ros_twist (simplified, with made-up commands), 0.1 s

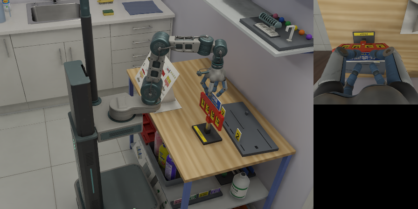R 509 -190 1109, 1 0 -100, 74 67 0, 40, tips 0 -31 158, 29 0 158, 0 29 157, -30 0 158. Base. Camera -338 -1370 2093, 32 73 -61, 93 -38 4

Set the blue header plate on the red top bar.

twist: {linear: {x: -0.019, y: 0.009, z: 0.142}, angular: {x: -0.09, y: -0.01, z: 0.00}}
gripper: {position: 0.059}
thumb: {thumb_x: 0.000, thumb_y: 0.000, thumb_z: 0.000}
index: {index_x: 0.000, index_y: 0.000, index_z: 0.000}
middle: {middle_x: 0.000, middle_y: 0.000, middle_z: 0.000}
ring: {ring_x: 0.000, ring_y: 0.000, ring_z: 0.000}
cmd_vel: {linear: {x: 0.000, y: 0.000}, angular: {z: 0.00}}
